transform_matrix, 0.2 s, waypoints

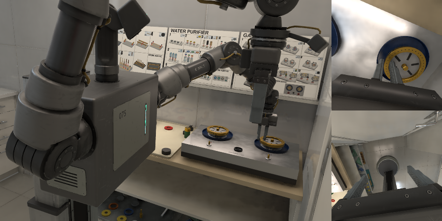R 450 -76 479, 0 0 -100, 0 -100 0, 110. L 478 699 125, 1 0 -100, 100 4 1, 18. Base. Camera 458 -642 631, -32 90 -30, 93 35 5
right matrix: 1.000 0.000 0.001 0.450 0.000 -1.000 0.000 -0.076 0.001 0.000 -1.000 0.479; gripper: 0.110
left matrix: -0.038 0.999 0.007 0.478 0.999 0.038 -0.001 0.699 -0.001 0.007 -1.000 0.125; gripper: 0.018
base: 0.000 0.000 0.000

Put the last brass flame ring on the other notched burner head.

right matrix: 1.000 0.000 0.001 0.451 0.000 -1.000 0.000 -0.077 0.001 0.000 -1.000 0.479
left matrix: -0.036 0.999 0.001 0.477 0.999 0.036 0.001 0.699 0.001 0.001 -1.000 0.123; gripper: 0.021
base: 0.000 0.000 0.001
